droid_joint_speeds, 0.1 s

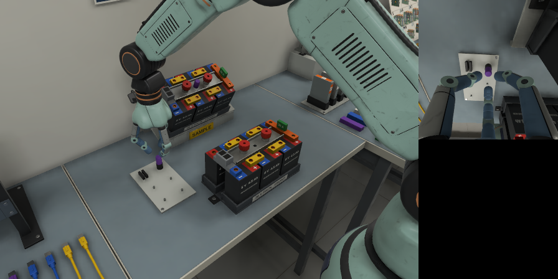R joints -14 37 87 -2 49 137, 536 141 79, 0 0 -100, -51 -86 0, 27, tips 0 -21 146, 18 11 146, -18 11 146. Torso joints 289. Base. Camera -11 444 584, 59 -52 -62, -67 -74 -1

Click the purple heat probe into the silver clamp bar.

[0.01, 0.08, -0.01, 0.00, -0.06, -0.01, 0.81, 0.000, 0.000, 0.000, 0.000, 0.000, 0.000, 0.000, 0.000, 0.000, 0.000, 0.000, 0.000, 0.00]
